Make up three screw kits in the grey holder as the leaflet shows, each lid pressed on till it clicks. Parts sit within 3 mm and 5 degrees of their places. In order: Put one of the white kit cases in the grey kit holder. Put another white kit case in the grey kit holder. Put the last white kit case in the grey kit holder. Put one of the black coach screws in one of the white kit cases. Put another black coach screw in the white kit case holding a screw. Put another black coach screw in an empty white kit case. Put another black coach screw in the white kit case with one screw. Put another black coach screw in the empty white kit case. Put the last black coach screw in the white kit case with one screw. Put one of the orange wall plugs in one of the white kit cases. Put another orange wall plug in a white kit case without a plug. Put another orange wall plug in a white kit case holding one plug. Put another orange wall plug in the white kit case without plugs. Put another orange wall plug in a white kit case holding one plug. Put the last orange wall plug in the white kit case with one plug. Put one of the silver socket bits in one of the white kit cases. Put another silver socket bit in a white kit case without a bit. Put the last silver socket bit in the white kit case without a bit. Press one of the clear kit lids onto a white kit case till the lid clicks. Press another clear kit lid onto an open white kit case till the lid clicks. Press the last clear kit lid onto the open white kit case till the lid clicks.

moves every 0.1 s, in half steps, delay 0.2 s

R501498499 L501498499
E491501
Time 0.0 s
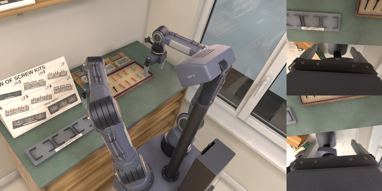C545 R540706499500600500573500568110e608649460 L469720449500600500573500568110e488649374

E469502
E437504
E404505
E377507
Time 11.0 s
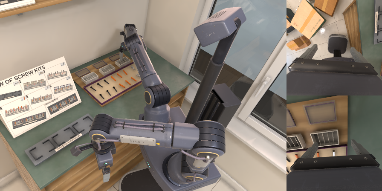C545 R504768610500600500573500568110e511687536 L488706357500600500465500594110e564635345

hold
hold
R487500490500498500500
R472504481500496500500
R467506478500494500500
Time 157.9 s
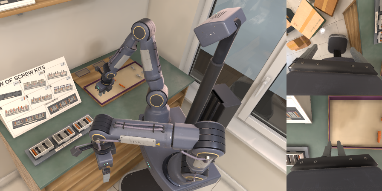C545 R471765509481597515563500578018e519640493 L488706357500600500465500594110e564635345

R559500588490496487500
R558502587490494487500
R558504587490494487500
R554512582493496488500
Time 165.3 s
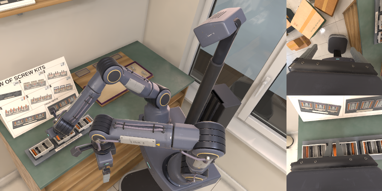C545 R418763430459582541571500571010e486660440 L488706357500600500465500594110e565635345

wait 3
R500504503
R500506503
R500506503
R501504502501500502500
R501510502
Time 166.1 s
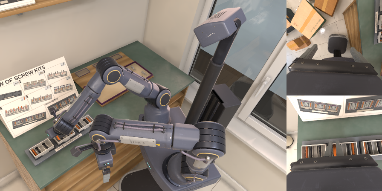C545 R418764431459582541570500571010e486660440 L488706357500600500465500594110e564635345

R503514500
R504518499
R504520499
R505516496
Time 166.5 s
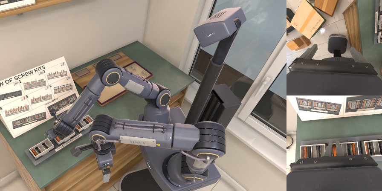C545 R417767431459581541571500571010e485662438 L488706357500600500465500594110e564635345

R505512496500500500507
R506506498
hold
hold
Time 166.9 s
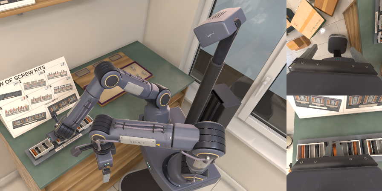C545 R418770430459581541571500571010e484664437 L488706357500600500465500594110e564635345

hold
hold
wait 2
R501486502
R503474508499500498500
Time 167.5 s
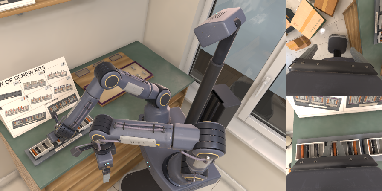C545 R418771430459581541570500571017e484664437 L488706357500600500465500594110e564635345

R515470529498500497500
R529474556495500497500
R538482577492502493500
R544490592491502492500
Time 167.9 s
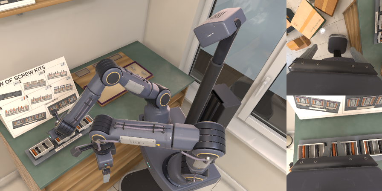C545 R419767433460582541570500571017e486660440 L488706357500600500465500594110e564635345

R545496597490502490500
R548498600491502489500e520472581
R547500595493502491500
R547500595491502492500
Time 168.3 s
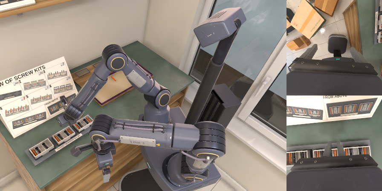C545 R428764451465587535571500570017e491651454 L488706357500600500465500594110e564635345

R547500595490504490500
R547500595490504490500
R547500598491502492500
R547500595491502492500
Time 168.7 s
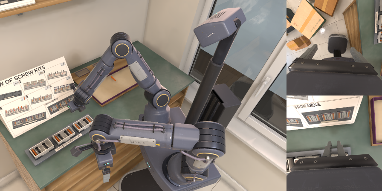C545 R438765472471591530572500569017e496647470 L488706357500600500465500594110e564635345

R548500597491502492500
R548498597491502492500
R547498595490502490500
R548500597490502490500
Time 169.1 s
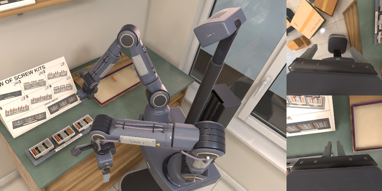C545 R447765494478595524573500568017e504644485 L488706357500600500465500594110e564635345

R547500595491502492500
R548498597491502492500
R546498594491500492500
R547498595493500491500
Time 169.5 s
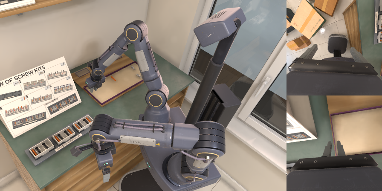C545 R457765515484597517575500567017e512644496 L488706357500600500465500594110e564635345

R547500595491502492500
R549500594490502490500
R550502596490502490500
R548504597491502492500
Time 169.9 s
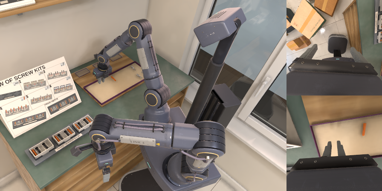C545 R466765535491599510575500566017e516647505 L488706357500600500465500594110e564635345

R546512591491502492500e505536549
R542518579492500493500
R530522555496500495500
R516522530499500498500
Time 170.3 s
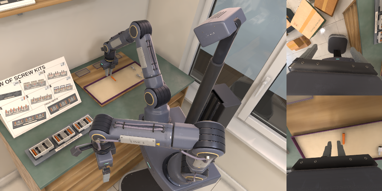C545 R476767556498600502576500565017e517653515 L488706357500600500465500594110e564635345

R509514511
hold
hold
R502498499
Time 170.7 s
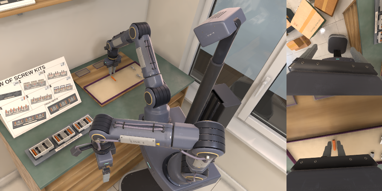C545 R480771565500600500576500565017e517659520 L488706357500600500465500594110e564635345

hold
hold
hold
R500498497
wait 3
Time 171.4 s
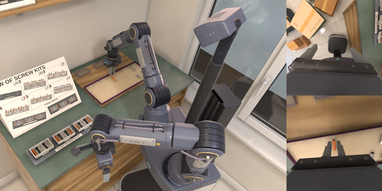C545 R480771564500600500576500565017e516659520 L488706357500600500465500594110e564635345

R502508499499502498500
R502520499
R500526497
R502526499
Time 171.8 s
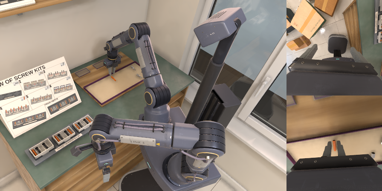C545 R480773564501600500577500564017e516659521 L488706357500600500465500594110e564635345

R502524499
R503520500
R503510500
hold
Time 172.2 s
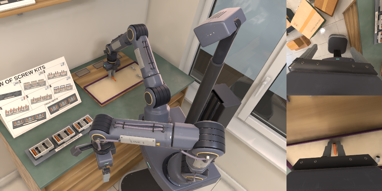C545 R479779564501600500577500564017e514663523 L488706357500600500465500594110e564635345

R503498498
R502498499500500500497
R502498499
hold
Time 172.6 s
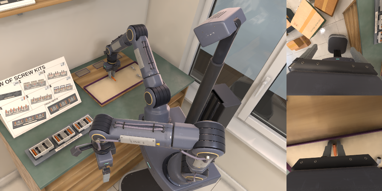C545 R480780564501600500577500564017e514664523 L488706357500600500465500594110e564635345

R502498499501500502497
hold
R503498498500500500497
hold
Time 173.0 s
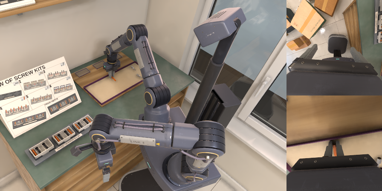C545 R479780564500600500577500564011e514664523 L488706357500600500465500594110e564635345

hold
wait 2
R503482500
R502464499
R496446488501500502500
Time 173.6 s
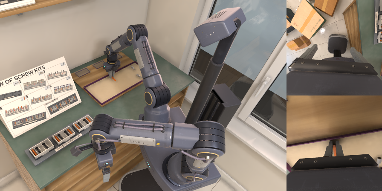C545 R480780564501600500577500564010e514663523 L488706357500600500465500594110e564635345

R486438473502498503500
R473442450505498503500
R460458430507498505500
R452472416509498508500
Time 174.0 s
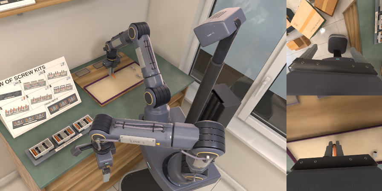C545 R478770562499600501576500564010e516657518 L488706357500600500465500594110e564635345

R450484410509498508500
R450492410509500508500
R447494410509500508500
R450494410509498508500
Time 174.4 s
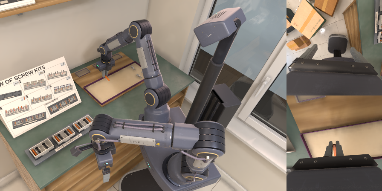C545 R468764545495600507576500565010e516649508 L488706357500600500465500594110e564635345

R450494410509498508500
R448494408507498509500
R448496408507498509500e474496470
R450496410509498508500e471500467
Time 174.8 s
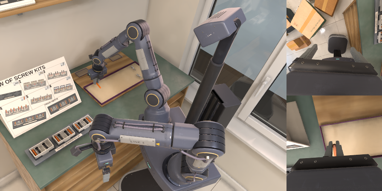C545 R457763525489598514575499566010e512646500 L488706357500600500465500594110e564635345

R447494407509498508500e465502459
R448494408509498508500e463504456
R448494411510498510500
R448494408510498510500
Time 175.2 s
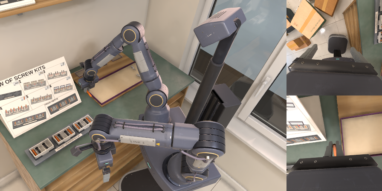C545 R445762505482596520574500567010e506646492 L488706357500600500465500594110e564635345

R448494408509500508500
R450494410507500509500
R449494413507498509500
R448494411509498508500
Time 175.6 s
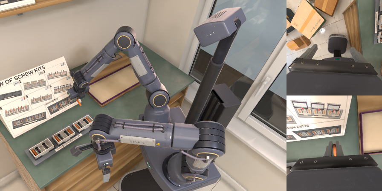C545 R432761483475593527573500568010e496648478 L488706357500600500465500594110e564635345

R450494410509498508500
R447494407509498511500
R448494408509498511500e467532439
R452494410509498508500
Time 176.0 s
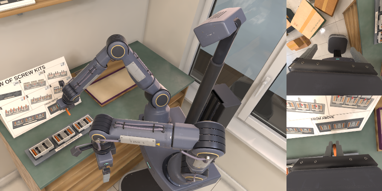C545 R420760463469589533572500569010e489652463 L488706357500600500465500594110e564635345

R456494408509498508500
R465494400507498509500
R477494399507498509500
R493500404506498508500
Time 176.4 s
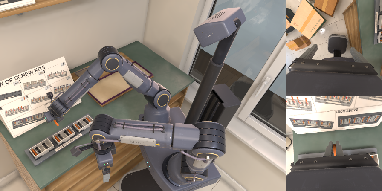C545 R411759446464585538572500570010e484658453 L488706357500600500465500594110e564635345

R504510418505498506500
R506520447
R505524473
R502516493
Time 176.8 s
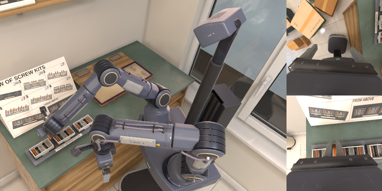C545 R409760424458581541571500571010e483666437 L488706357500600500465500594110e565635345

hold
hold
hold
hold
hold
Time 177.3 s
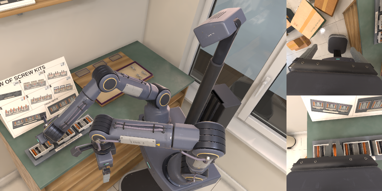C545 R409763422458581541571500571010e482667435 L488706357500600500465500594110e565635345

hold
R502498503
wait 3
R502504499502500499500
R500510500
R500516500
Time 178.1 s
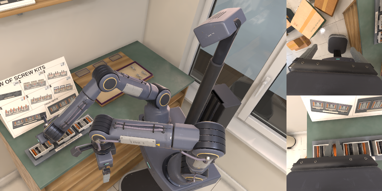C545 R409763422458581541571500571010e482667436 L488706357500600500465500594110e565635345

R503516500
R504516499
R504518499
R505518496
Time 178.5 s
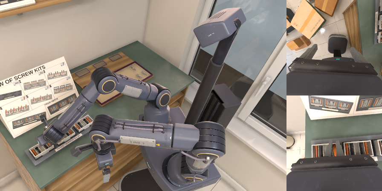C545 R409767422459581542571499571010e481669434 L488706357500600500465500594110e565635345

R505514496500500500507
hold
R503500500
hold
